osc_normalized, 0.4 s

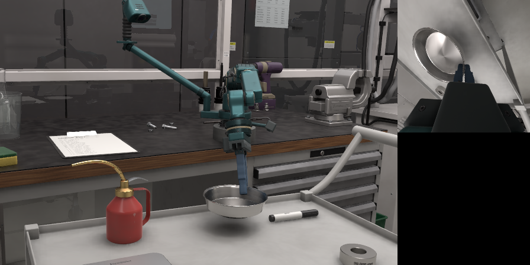R 492 105 891, 36 18 -92, -93 11 -34, 5. Camera 1600 242 1244, -96 -22 -19, -23 97 3

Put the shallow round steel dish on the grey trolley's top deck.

[0.004, 0.004, -0.177, 0.006, -0.002, -0.009, 0.99]
